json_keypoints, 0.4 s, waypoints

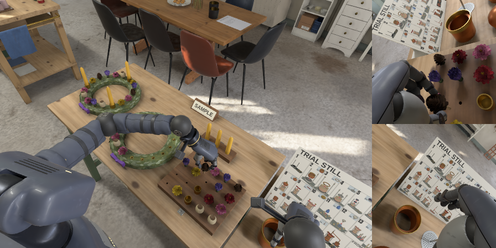R 469 -364 216, 0 0 -100, 100 0 0, 96, tips 15 -12 123, 21 106 124, 4 106 125, -13 107 122, -28 104 102. L 540 -47 100, 0 0 -100, -48 88 0, 14, tips 15 -26 124, 15 -67 125, 7 -43 67, -10 -40 59, -21 -40 54. Base. Camera 104 -287 869, 53 42 -73, 65 -76 4
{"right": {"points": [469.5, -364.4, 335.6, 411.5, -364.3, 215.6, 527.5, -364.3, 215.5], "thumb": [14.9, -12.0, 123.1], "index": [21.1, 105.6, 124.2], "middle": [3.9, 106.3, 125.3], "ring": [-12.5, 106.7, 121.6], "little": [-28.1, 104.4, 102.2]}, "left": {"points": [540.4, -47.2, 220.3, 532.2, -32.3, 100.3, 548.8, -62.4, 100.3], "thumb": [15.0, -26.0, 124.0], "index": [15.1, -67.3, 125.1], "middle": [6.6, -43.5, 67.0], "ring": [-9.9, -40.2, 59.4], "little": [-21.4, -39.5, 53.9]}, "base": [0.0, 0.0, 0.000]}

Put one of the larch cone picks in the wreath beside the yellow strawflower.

{"right": {"points": [469.4, -363.4, 335.8, 411.3, -363.3, 215.9, 527.3, -363.4, 215.8]}, "left": {"points": [543.8, 47.9, 239.3, 539.0, 56.8, 119.3, 548.8, 39.0, 119.3], "thumb": [15.2, -34.6, 122.1], "index": [16.2, -59.1, 123.5], "middle": [6.6, -43.5, 64.0], "ring": [-9.9, -41.2, 56.4], "little": [-21.4, -40.5, 51.8]}, "base": [0.1, 0.0, 0.000]}
